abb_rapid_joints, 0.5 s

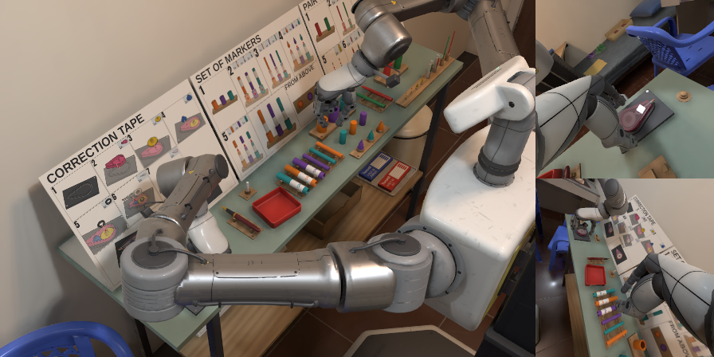R joints 85 72 -59 128 -91 64 -146, 452 -105 215, 0 0 -100, 70 71 0, 7, tips 16 33 134, 17 67 135, 7 47 80, -11 43 71. L joints 80 67 -85 116 118 -98 -124, 480 304 32, 3 5 -100, 99 -15 3, 46, tips 12 -8 134, 16 -94 136, 7 -47 80, -11 -43 71. Torso joints 591. Base. Camera -103 799 1123, 44 -53 -72, -77 -64 0
T_ROB_R: MoveAbsJ [84.7,72.2,-59.3,128.0,-91.5,64.3,-145.6], vmax, fine, tool0;
T_ROB_R: g_MoveTo 7.5;
T_ROB_R: Set_thumb [15.7,33.4,133.9];
T_ROB_R: Set_index [16.8,67.2,135.3];
T_ROB_R: Set_middle [7.1,46.9,80.3];
T_ROB_R: Set_ring [-10.9,43.2,71.4];
T_ROB_L: MoveAbsJ [80.2,66.7,-84.8,115.7,117.8,-97.8,-124.4], vmax, fine, tool0;
T_ROB_L: g_MoveTo 46.0;
T_ROB_L: Set_thumb [11.6,-8.1,134.2];
T_ROB_L: Set_index [16.3,-93.7,135.8];
T_ROB_L: Set_middle [6.6,-47.0,80.1];
T_ROB_L: Set_ring [-10.6,-43.2,70.9];
Set_torso [590.6];
Set_base [0.0,0.0,0.0];

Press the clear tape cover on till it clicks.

T_ROB_R: Set_thumb [15.9,33.2,133.9];
T_ROB_R: Set_index [15.9,67.2,135.4];
T_ROB_R: Set_middle [7.0,46.8,80.3];
T_ROB_R: Set_ring [-10.9,43.2,71.5];
T_ROB_L: MoveAbsJ [81.4,67.2,-83.6,114.4,119.7,-99.5,-125.5], vmax, fine, tool0;
T_ROB_L: g_MoveTo 45.8;
T_ROB_L: Set_thumb [11.4,-8.3,134.2];
T_ROB_L: Set_index [16.3,-93.9,135.8];
T_ROB_L: Set_middle [6.6,-47.0,80.3];
T_ROB_L: Set_ring [-10.6,-43.3,70.6];
Set_base [0.0,0.1,0.0];
